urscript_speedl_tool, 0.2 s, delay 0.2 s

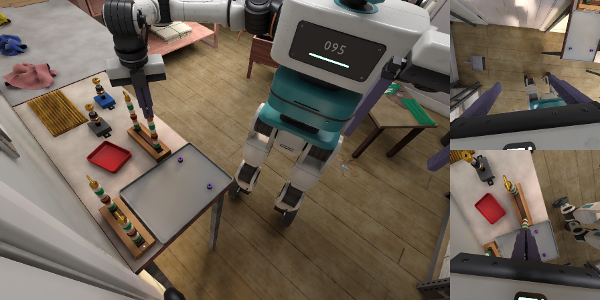R -189 468 484, 0 100 0, 94 0 33, 3. L 308 274 241, 0 100 0, -87 0 49, 128. Base. Camera 667, 6 79 61, 100 -8 0

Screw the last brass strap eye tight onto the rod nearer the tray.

speedl(in_tool([0.000, 0.000, 0.000, 0.00, 0.00, 0.03]), a=5) # right
rq_move(173) # right
speedl(in_tool([0.000, 0.000, 0.000, 0.00, 0.00, 0.00]), a=5) # left
rq_move(0) # left
set_base([0.000, 0.000, 0.00])
